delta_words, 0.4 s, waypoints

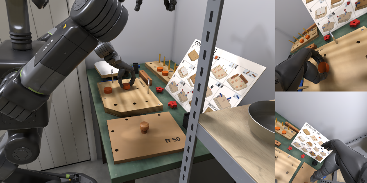R 56 58 734, 0 100 0, 95 0 30, 96, tips 15 -12 123, 21 106 124, 4 106 125, -13 107 122, -28 104 102. L -54 432 893, -1 100 -1, -84 -1 -54, 33, tips 15 -21 124, 24 -69 125, 6 -69 125, -10 -42 56, -22 -41 51. Base. Camera 492, 0 47 88, 100 -1 0

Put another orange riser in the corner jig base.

R right 0 L down 9 tipaway 0 close 15t501477494i498512497m500512496r500500500l501500500 B500500500
